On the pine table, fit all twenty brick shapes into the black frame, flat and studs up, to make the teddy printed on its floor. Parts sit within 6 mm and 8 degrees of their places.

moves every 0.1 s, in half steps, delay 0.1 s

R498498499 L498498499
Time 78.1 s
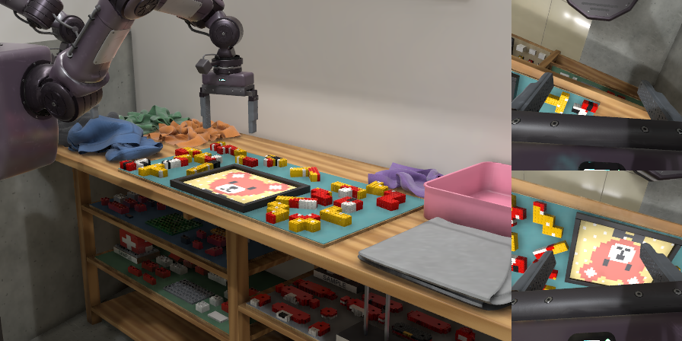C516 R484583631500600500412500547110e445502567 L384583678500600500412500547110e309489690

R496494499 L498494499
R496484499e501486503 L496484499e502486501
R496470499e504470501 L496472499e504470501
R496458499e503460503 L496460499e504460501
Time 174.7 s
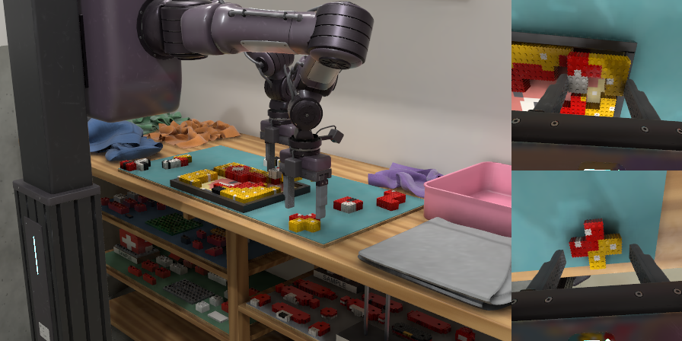C516 R525621596500600500566500425083e534522530 L514618658499600500567500426070e458508687

L496498502
hold
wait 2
R499504499 L496502499
R500512500 L496508499e500518506
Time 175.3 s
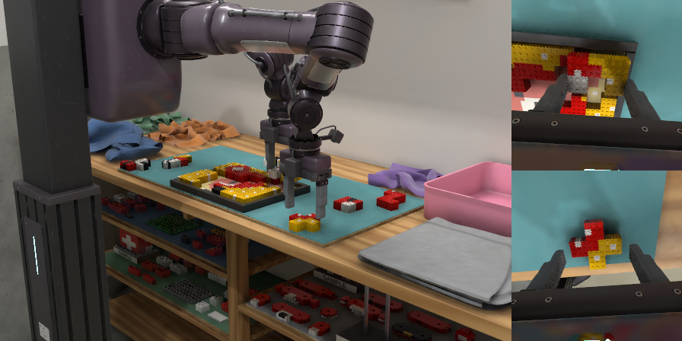C516 R525622596500600500566500425083e534522530 L514618658499600500567500426070e458508687

R499516501 L497514500e500528508
R499516501 L499518501e502524504
R497514500 L497520500
R497510500500500500460 L497518500
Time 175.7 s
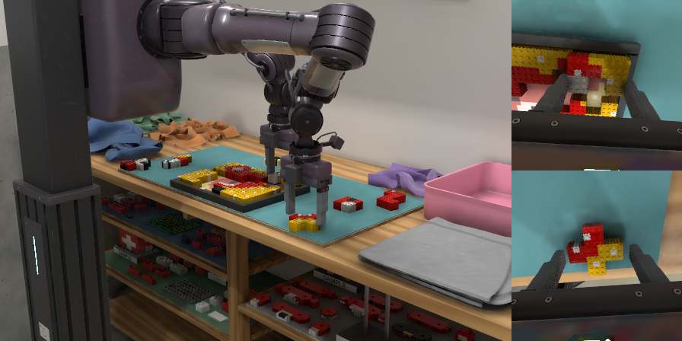C516 R525626596500600500566500425083e535523531 L514623658499600500567500426070e458513688

R497506500500500500460 L497512500500500497500
R497502500500500500460 L497508500500500497510
L497504500500500500506
R497498500500500500460 L497500500
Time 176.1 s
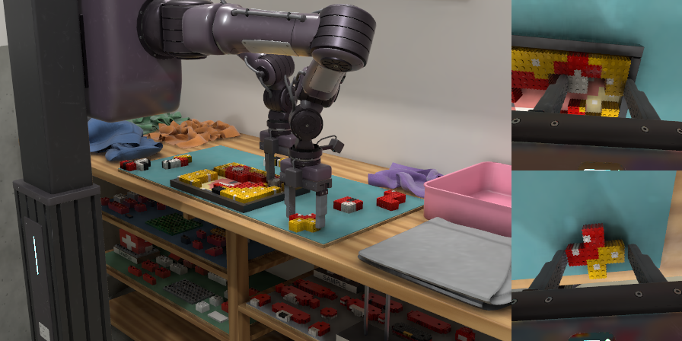C516 R525627596500600500566500425070e535523532 L514625658500600500567500426070e458514688

R499498499500500500490
R499498499500500500490
R499498501499500499490
R499496501 L497496500
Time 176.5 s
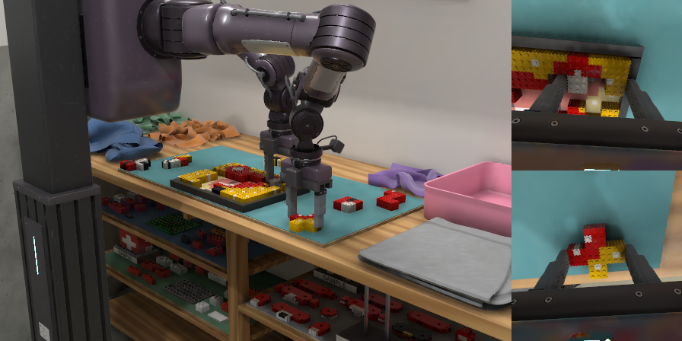C516 R525627596500600500566500425070e535523532 L514625658500600500567500426076e458514688

R497484500501500499500 L497480500
R497470500 L497466503
R496460502 L496466513500492500500
R493456510 L495474528500480500500
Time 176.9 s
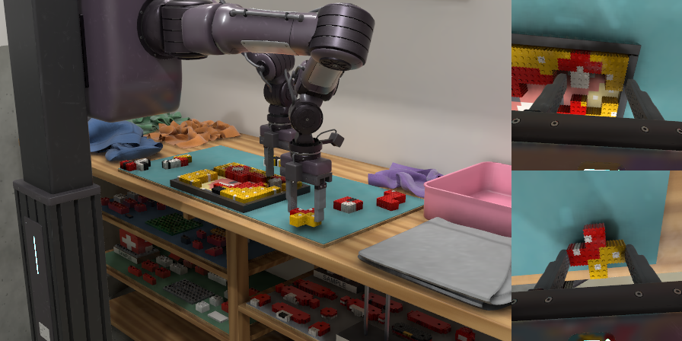C516 R525622597500600501566500425070e534523530 L514620659500600500568500427076e457512688

R489462533e518484536 L492486553500464500500
R484472556e534482567 L492496577500448500500
R478484580e541486597 L490500597500436500500
R473492600 L489500607500430500482
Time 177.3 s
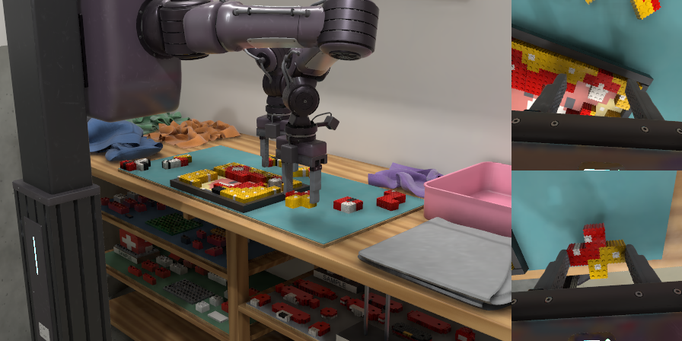C516 R523615605500600500566500425070e538520537 L513618672500600500588500452076e453511695

R469494607500498500500 L489498609500426500500
R467496606 L487498608500426500500
R467498603 L489498607501426499500
R470500603e495500615 L489500607501428499500
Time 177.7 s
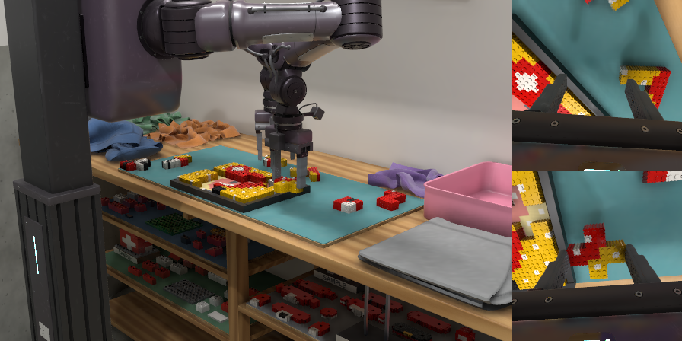C516 R516615632500600500567500426070e545519571 L511618700500600500599500515061e443516706

R473508597 L488508598500432500500
R475514586 L491514587500440500500
R480514563501498501500 L493514564500456500500
R487508540 L495508541501472499500
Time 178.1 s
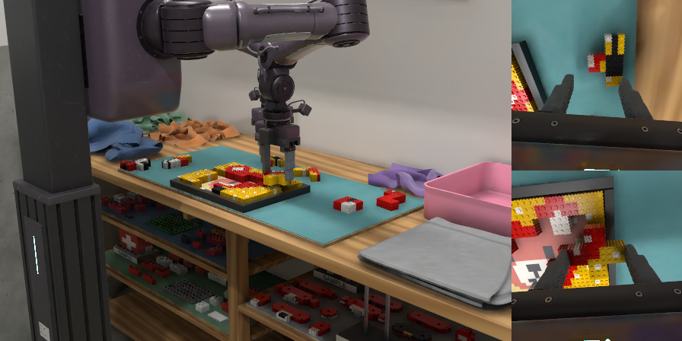C516 R510617651500600499567500426070e541520591 L509621719500600499582501557058e441522708

R494502519 L496502519503486500500
R497498503501500499500
L497498497500500500500
hold
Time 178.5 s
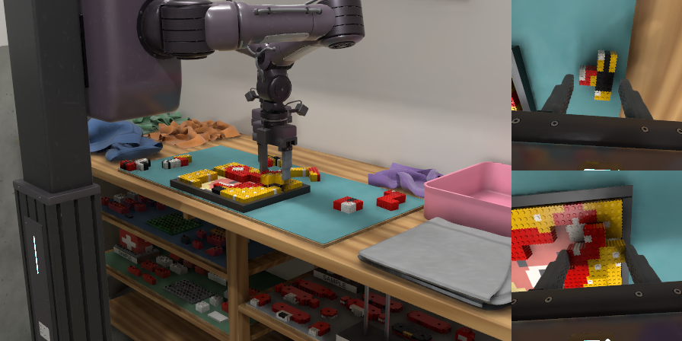C516 R510618654500600500567500426070e540521593 L509621722500600500578500562058e441523708

R499500499 L497500497
R497504500 L497506497
R497508500 L497512497
R499512499 L497516497
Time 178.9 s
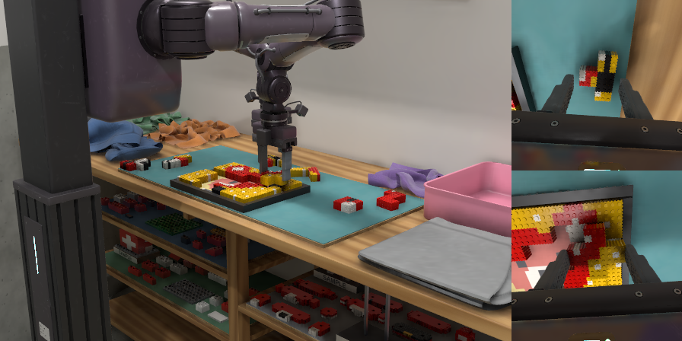C516 R510619654500600500568500426070e540522593 L509623722500600500578500562058e441524708

R498518496 L499516499
R497520497 L497514500e512508490
R499520499 L496512499500500500460
R500514500 L497506497500500500460
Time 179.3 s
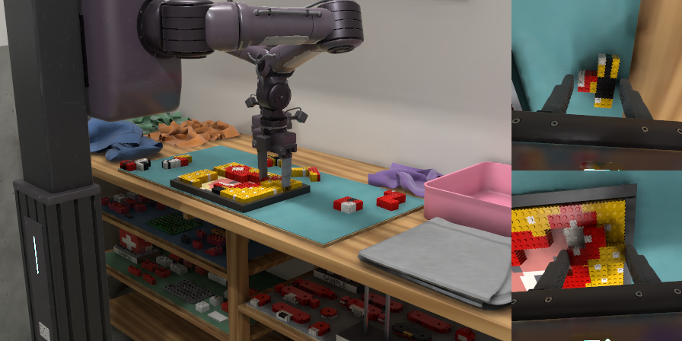C516 R510623654500600500567500426070e540524594 L509626722500600500578500562058e442525707

R499508499500500500510 L497502497500500500460
R499502499500500500506 L499498499
L499498499500500500460
L497498497500500500490
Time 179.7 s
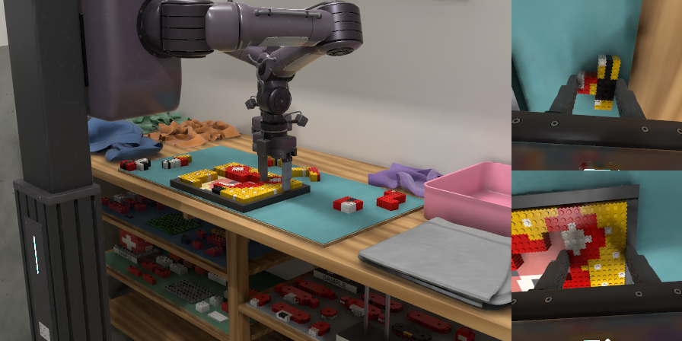C516 R510625654500600500568500426070e540524594 L509627722500600500578500562046e443525707

L497498497501500499490
L497498497501500499490
R499496499 L497496500
R499482499 L497484500
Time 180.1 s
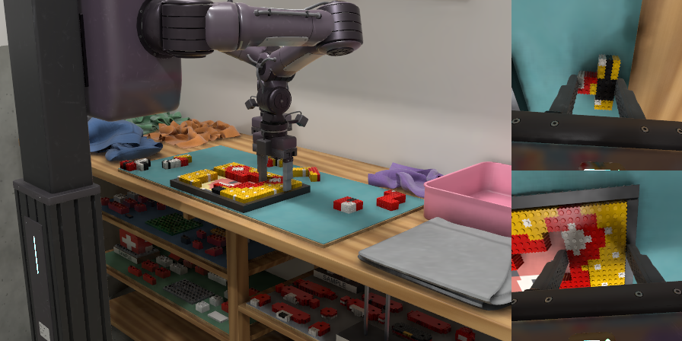C516 R510624654500600500568500426076e540524594 L509627722500600500578500562046e442525707

R500466497 L497468497
R510466493500492500500 L494458495500502500500
R524474486500484500500 L491456492500508500500
R544486478500472500500 L486464479499526501500
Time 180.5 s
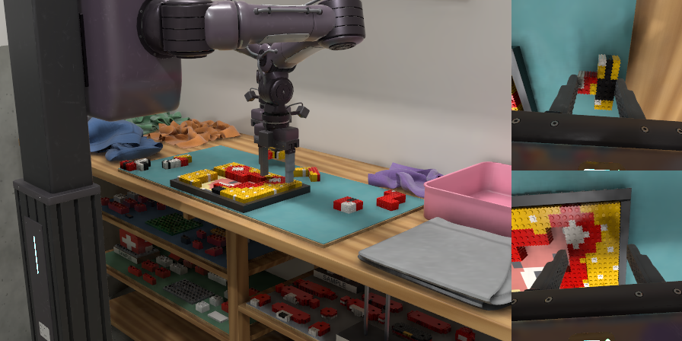C516 R512618653500600500572500430076e541521591 L508619721501600500580499560046e440520709

R565496468500458500500 L479472467499544501500
R581500460500448500500 L468482452500566500500
R592498457500444500460e508476450 L461490439500582500500e476464514
R593498455500440500460 L456496432500588500500e482466508
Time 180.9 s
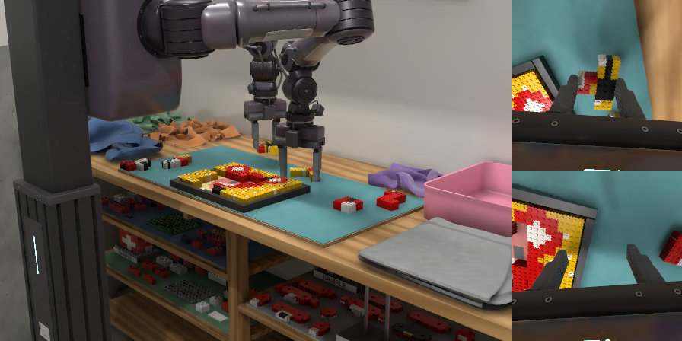C516 R530618645500600500592500462076e544516579 L502615711500600500599500515046e434513713

R593498455500438500460 L456498432500590500500e490470502
R596498455500440500500 L456500435500590500500
R597498457501440499468 L458500437500590500500
R595500457500438497500 L459498435500590500500
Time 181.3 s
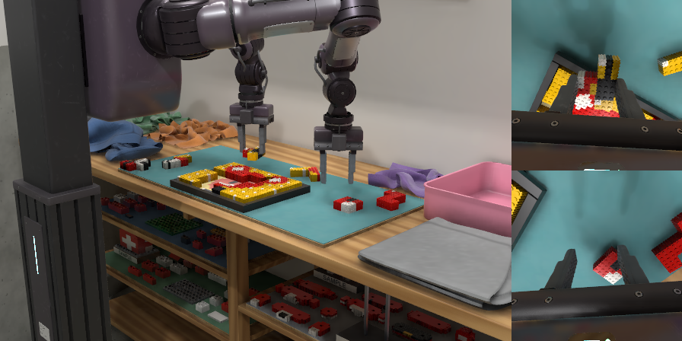C516 R552618635499600500600501507038e544513570 L493615697500600500585500448046e431506714

R592500457499440499500 L458498434499588501500
R585506461500444500500e501510493 L456500435499588501500e511474485
R574514465500450500500e503524494 L458500437500590500500e513472482
R554514471499462499500e501524501 L459498435500590500500e513476482
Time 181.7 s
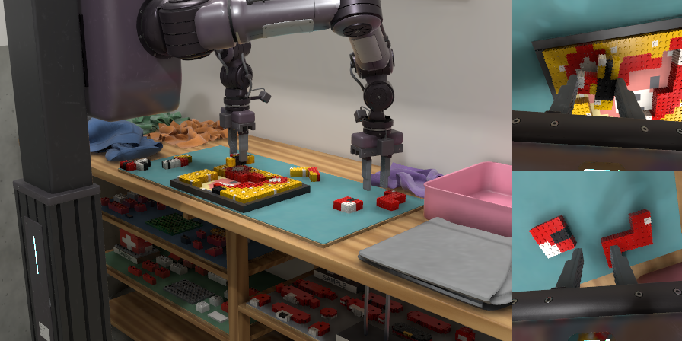C516 R569619627499600500590500544035e544513567 L485615684500600500540500408046e432501712

R536508482500474497500 L458498434500590500500e515478481
R515502492501488499500 L456498435500590500500e518476478
R501498499 L458500437499588499500e520482478
L459508441499582501500e527488473
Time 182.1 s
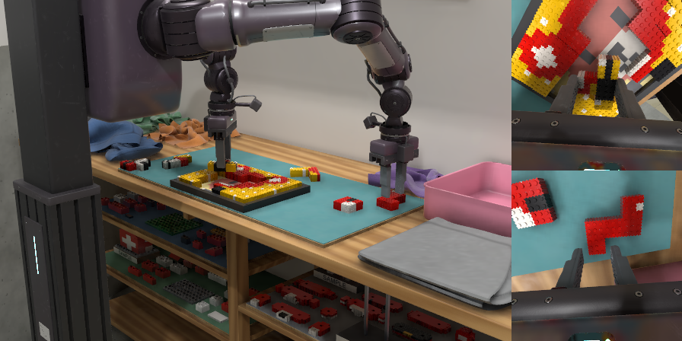C516 R577621623500600500581500558035e544516566 L476615669500600501471501404046e435496707

L465514449499572501500
L474514460500554500500
L481510474500536500500
L490504488500518500500
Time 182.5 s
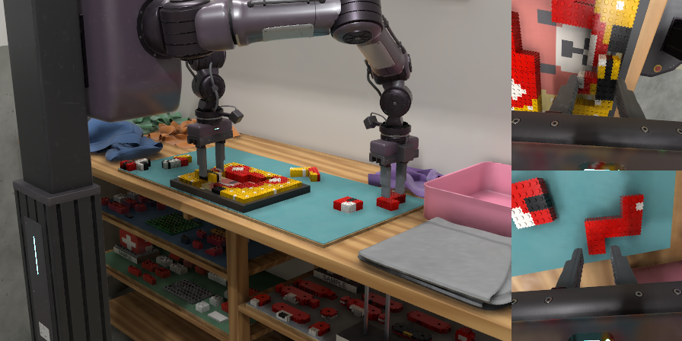C516 R577621623500600500582500558035e544516566 L470618658500600500428500431046e442494701

hold
L497500500
hold
R499498499
L497498500
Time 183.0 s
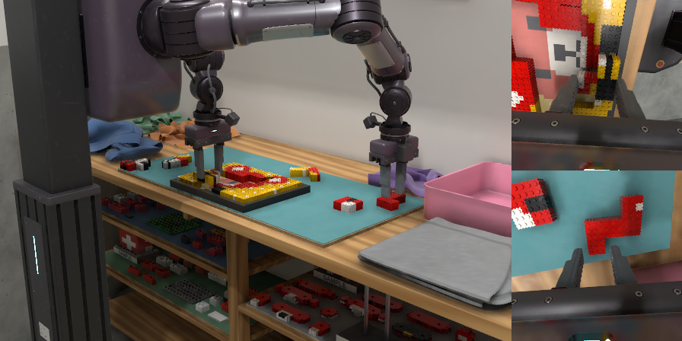C516 R577621624500600500582500558035e544516566 L469618658500600500426500433046e442494701

hold
R494498500
hold
hold
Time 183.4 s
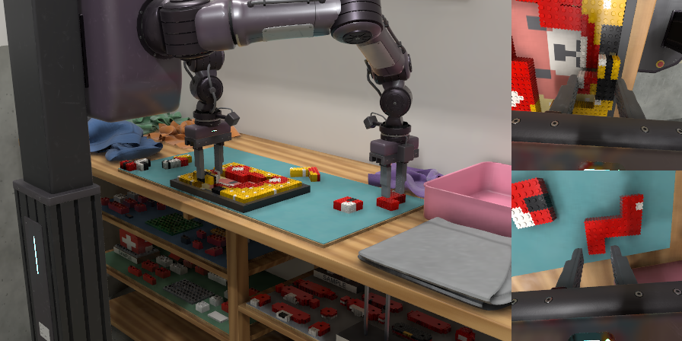C516 R576621624500600500582500558035e544516566 L469618658500600500426500432046e442494701

hold
R497504500 L499504499
R497512500 L500510497
R497520500 L499514499
R497522500 L500518500e502526513
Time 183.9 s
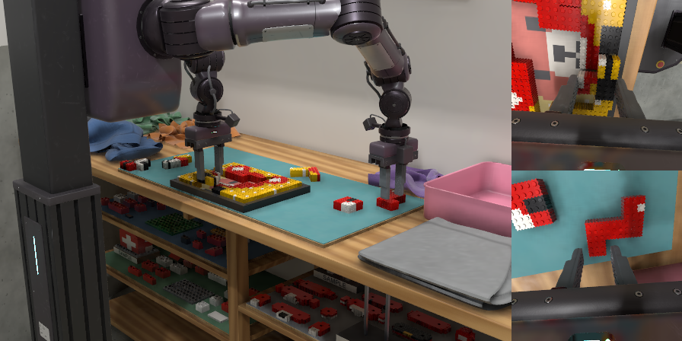C516 R576623624500600500582500558035e544517567 L470620658500600500426500432046e443496701

R497518500 L499520499e501534517
R497512500500500500465 L497520500e501530514
R497506500 L497514500e499524510
L497508500500500500510e496518510
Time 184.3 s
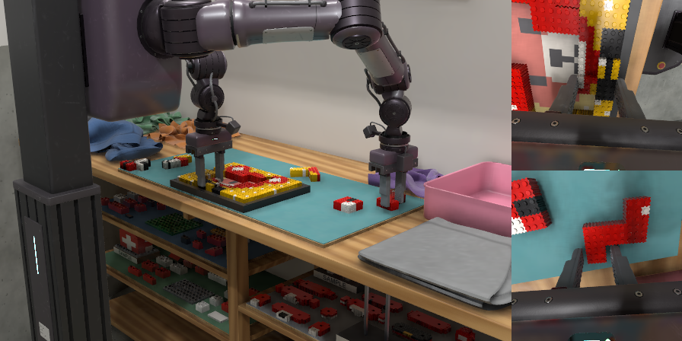C516 R576627624500600500582500558035e545519568 L470624658500600500426500432046e443503703

L497504500500500500506
L497500500
hold
R497496500 L499496499
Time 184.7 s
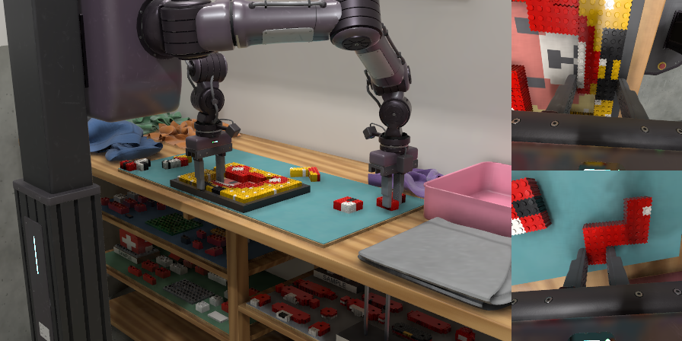C516 R576627624500600500582500558022e545519568 L470625658500600500426500432056e443504704

R497484500 L497482500
R496470499 L496466502
R493458502 L491466513499502499500
R487454505500504500500 L484474529
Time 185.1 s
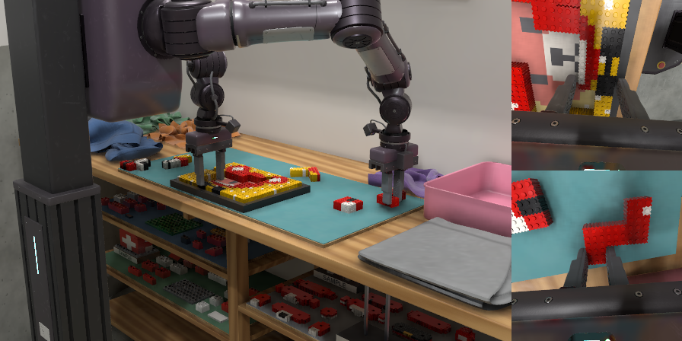C516 R576623624500600500582500558022e544516566 L470620658500600500426500433052e440500706

R468462514500514500500 L472486553500504500500e441506546
R446472526499524499500 L462496577500506500500e412536569
R424482538499536499500 L454500594500506500500e385550574
R404490548500544500500 L446500605500506500530e365552563
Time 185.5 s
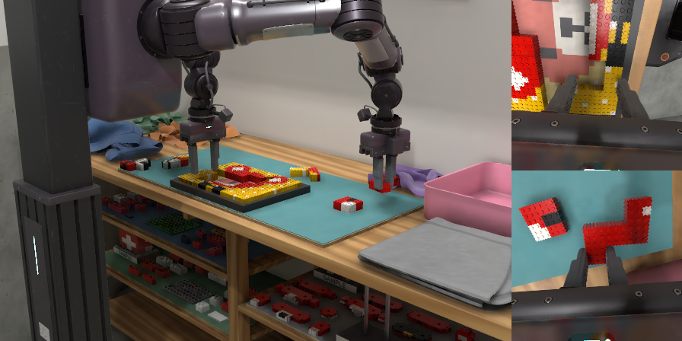C516 R568616628501600500589500546022e544514566 L463618672500600500424500435052e420505719

R396496548500546500500 L443500608500508500500e362548544
R396498548500548500500 L446500608500508500500e368542525
R399498548501548501500 L446500608501508501500e382528510
R400500549501548501500 L446502608501508501500e401520498
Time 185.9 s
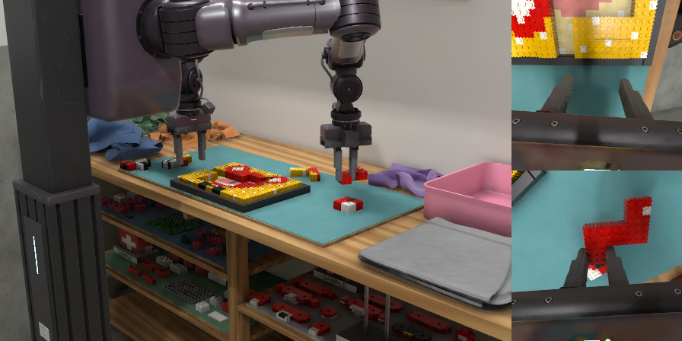C516 R545615639501600500599499511022e544516573 L451618696500600499420500440073e390514725

R399500548500548500500 L453510598501508499500e420524492
R399500548500548500500 L458516587501506499500
R399498548500548500500 L467514565501504501500
R399498548501550501500e478498580 L479508543501504501500e494502497
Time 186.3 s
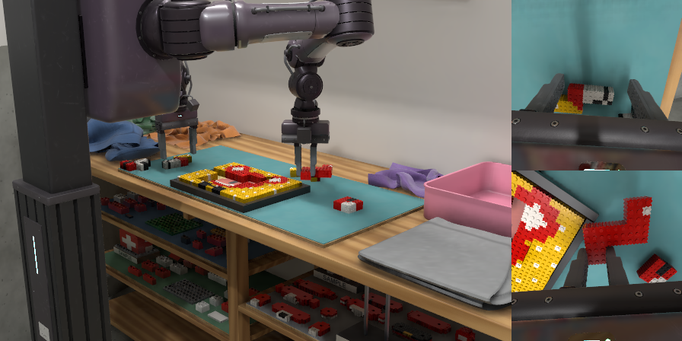C516 R523616650500600500597499475022e542521587 L441621717501600499417500444082e375517723

R400500546501550501500e471492585 L489502520e493502499
R404500545500548500500e464490586 Le500502500
R410508542500544500500e462502579
R419514537501538501500e464518565
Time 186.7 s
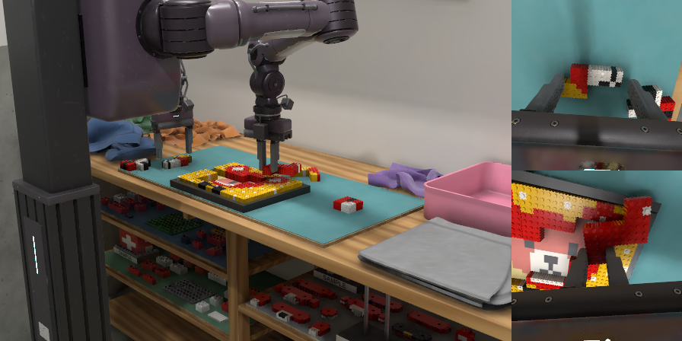C516 R501616661500600499581500442022e535519605 L439621722500600500416500445082e374517723

R440514526501530501500
R462508517501520499500
R480502506501510499500
hold
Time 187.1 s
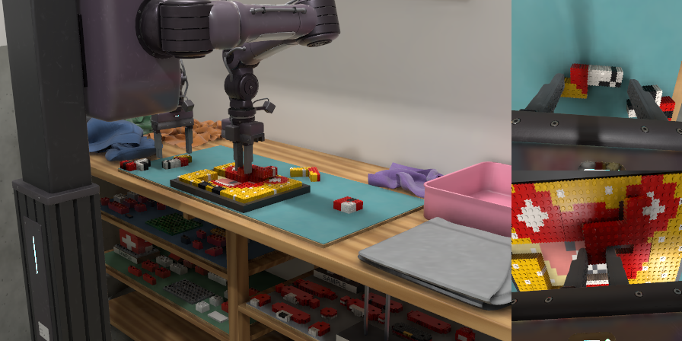C516 R489619667500600500568500427022e530522613 L439621722500600500416500445082e374517723

R500500497
hold
hold
hold
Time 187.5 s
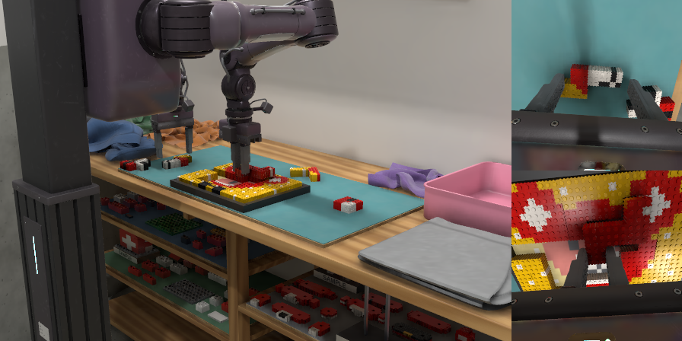C516 R488619667500600500568500426022e530523613 L439621722500600500416500445082e374517723

L500500497
R503498497 L501498496
L501498496
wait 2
R498502496 L500504497
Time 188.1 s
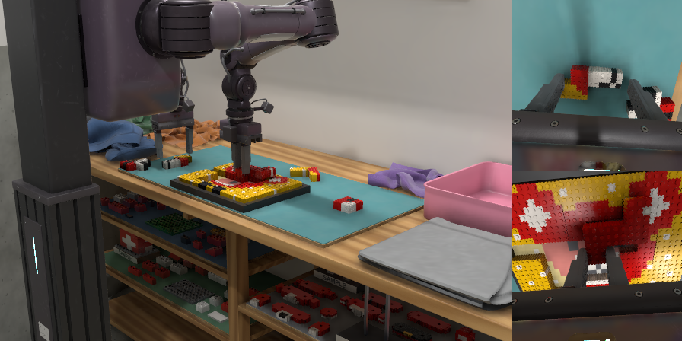C516 R489619667500600500568500426022e530523613 L440622721500600500416500445082e374517723

R497506497 L501512496
R497512497 L501520496
R500518497 L500524497
R500520497 L500520497
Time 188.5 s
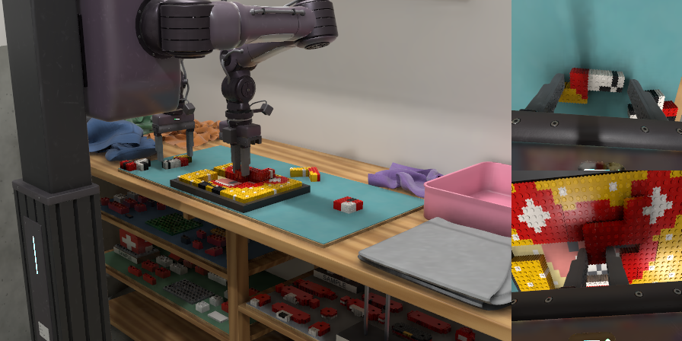C516 R488621667500600500568500426022e529524613 L440625721500600500416500445082e376519724

R498518496 L500512497500500500460
R500514497 L500504497500500500460
R501508499500500500510 L500500497500500500460
R500504497500500500506
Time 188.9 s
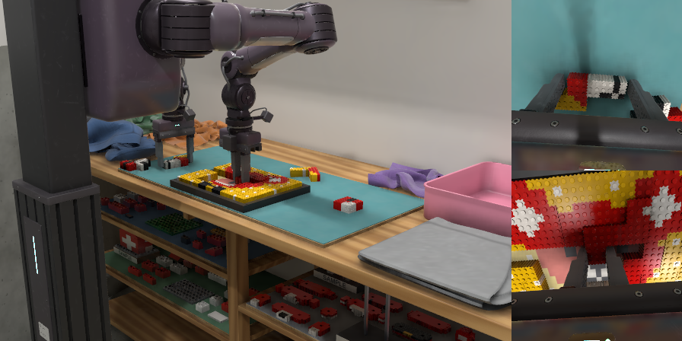C516 R489625667500600500568500426022e529526613 L440628721500600500416500445082e377519724

hold
L500498497501500499460
L500498497501500499490
L500500497500500500490
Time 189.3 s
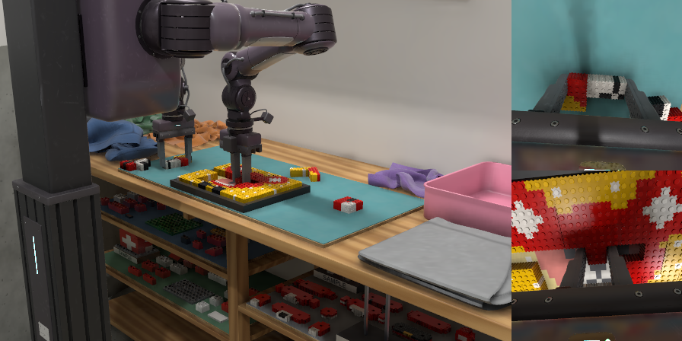C516 R489626667500600500568500426028e529526613 L440628721500600500416500445070e377519724

R499496499 L500496497500500500490
R499480499 L500484497
R501466496 L500470497500498500500
R511462488 L500460494500496500500
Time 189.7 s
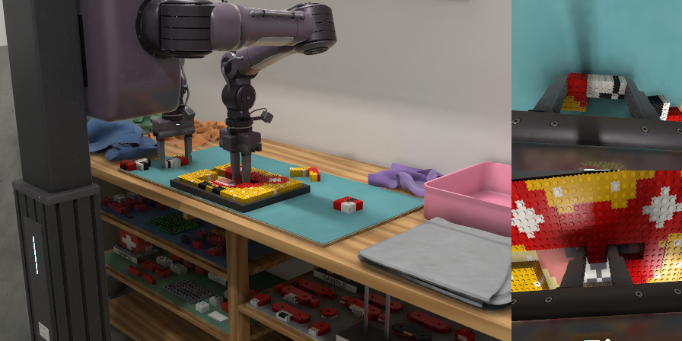C516 R488623667500600500568500426028e530524613 L440626721500600500416500445070e375518724

R523468481 L504456487500492500500
R544482467 L516462474501478501500
R562494454500502500500 L528472455501462501500
R576500442 L544482432500446500500
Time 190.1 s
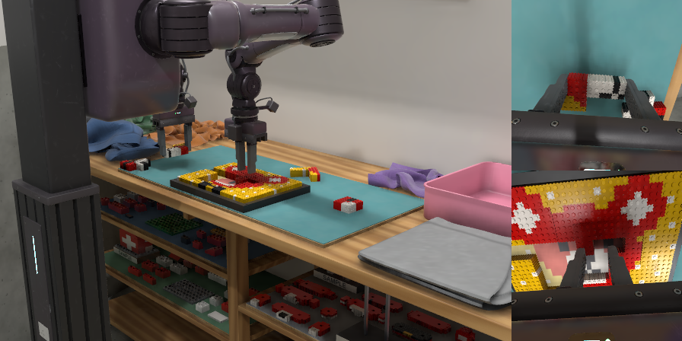C516 R496617662500600500568500426028e536521604 L442618717500600500424500434070e377517724

R584500436500500500530 L553490416500430500500e577498511
R587500436 L556496410500424500500e591502508
R587498436500502500500e524484418 L556498410499424499500e591508502
R585498434 L555500412499422499500
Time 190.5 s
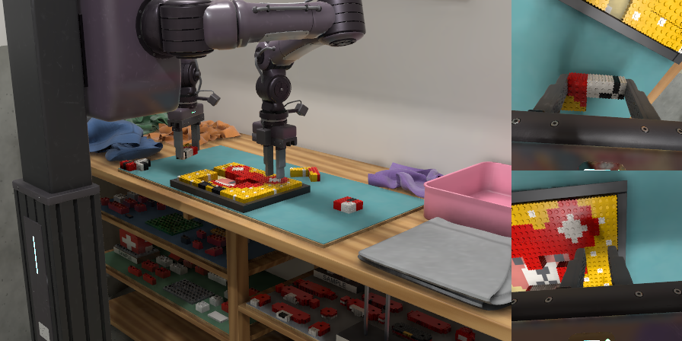C516 R515618648500600500567500426028e543519584 L454616699500600500467500405070e395517726

R585498434 L555498412500422500500
R585502434 L555498412500422500500
R587502436 L556500413500422500500
R580508440 L551508419500428500500e598502468
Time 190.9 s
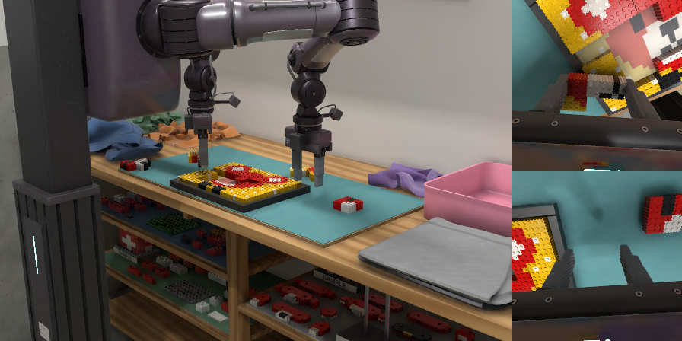C516 R534618634500600500567500425058e544517566 L467616679500600500526500404070e417522722

R567514448500502500500 L544514429501438499500e586496465
R549512461e498500476 L532512448500452497500e563504471
R532508475 L518508465499468499500e542496479
R515502489 L506504484499484499500e522492488
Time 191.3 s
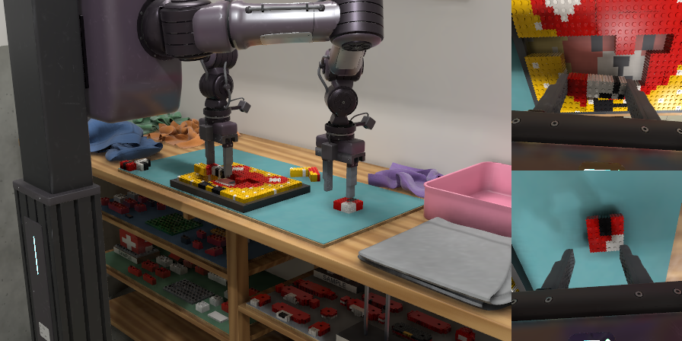C516 R548621624500600500566501425058e544517557 L476619665500600500564500423070e432521715

hold
hold
L499498501500500500500
hold
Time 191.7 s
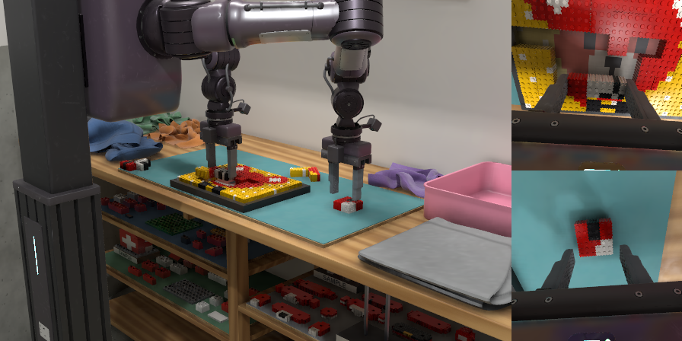C516 R549621623500600500566500425058e544517557 L477619664501600500567500426070e432521715

hold
R496498502
L496500502
R496498502
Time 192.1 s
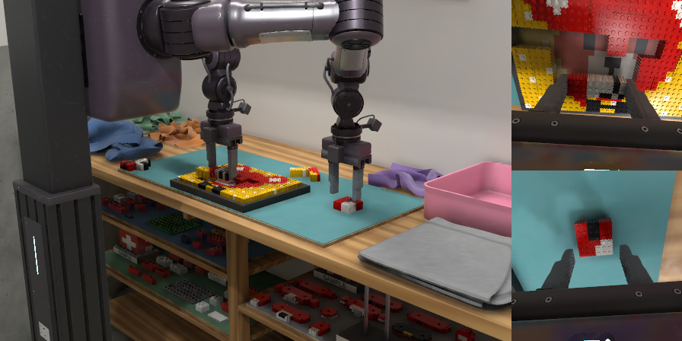C516 R549621623500600500566500425058e544518557 L477619664500600500567500426070e432521715

hold
L497498500
hold
R497500500 L499500501
R499508501 L499506501
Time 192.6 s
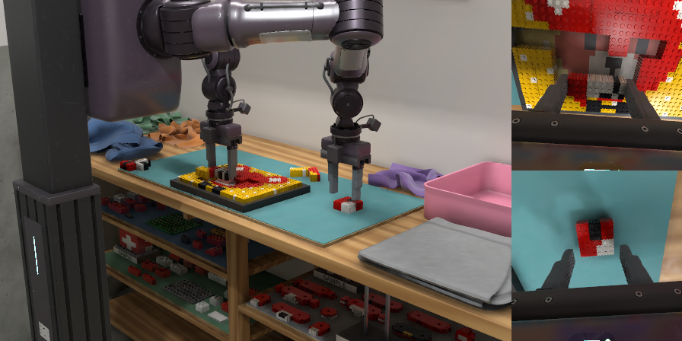C516 R549621623500600500566500425058e544518557 L477619664500600500567500426070e432521715

R500516500 L499512501
R499522499 L499518501
R497522500 L497520500
R497516500 L496520499
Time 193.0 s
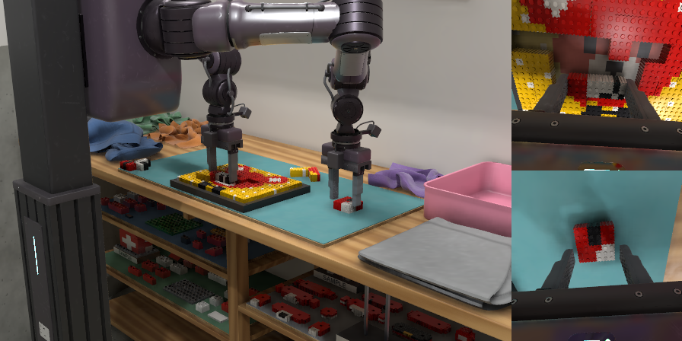C516 R549626623500600500566500425058e544520559 L477623665500600500567500426070e433523715

R497508500500500500460 L497516500
R497502500500500500460 L499510499
R497500500500500500460 L499506499500500500510
L497502500500500500506
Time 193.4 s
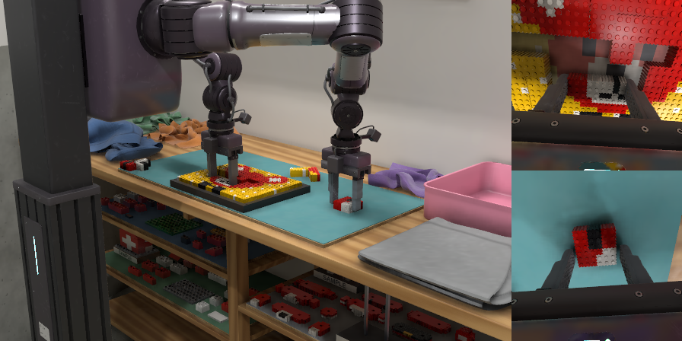C516 R549628623500600500566500425058e544520559 L477626664500600500567500426070e433525714

hold
hold
hold
hold
